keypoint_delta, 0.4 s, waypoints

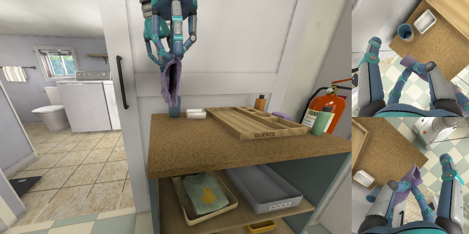R -1 -35 282, 2 100 0, -100 2 -7, 3, tips 0 -5 121, 76 0 122, 0 11 121, -83 0 119. L -49 -38 468, 13 94 32, 99 -15 5, 1, tips 0 9 121, 75 0 122, 0 -5 119, -75 0 122. Base. Head -1 20. Camera 208, 0 34 94, 100 0 0

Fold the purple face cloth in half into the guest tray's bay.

R502499499493501501502501501t500511493i500500500m500483489r498500498 L500500500496500499505499500t500489494i501500500m500515490r500500500 B497506436 E496501
